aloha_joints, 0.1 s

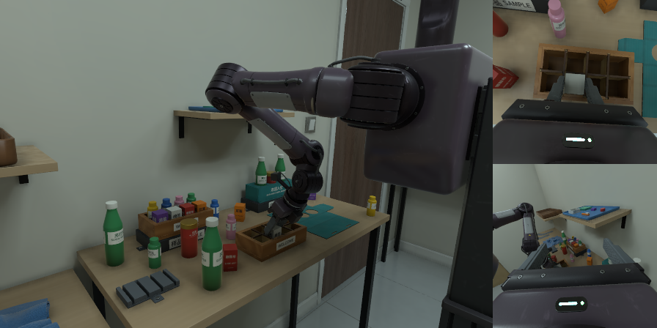R joints -17 52 54 119 -68 44 -114, 415 -302 443, 48 87 -7, 87 -49 -9, 110. L joints 95 18 -129 122 -62 -47 12, 403 86 73, 54 0 -84, 1 -100 0, 40. Torso joints 822. Base. Camera -181 748 458, 72 -66 -20, -67 -74 3
[1.657, 0.313, -2.251, 2.137, -1.077, -0.825, 0.214, 0.36, -0.300, 0.909, 0.945, 2.078, -1.194, 0.768, -1.988, 1.00, 0.822, 0.000, 0.000, 0.000]

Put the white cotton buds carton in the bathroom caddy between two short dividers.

[1.658, 0.313, -2.251, 2.137, -1.077, -0.825, 0.215, 0.46, -0.300, 0.909, 0.945, 2.078, -1.194, 0.768, -1.988, 1.00, 0.822, 0.000, 0.000, 0.000]
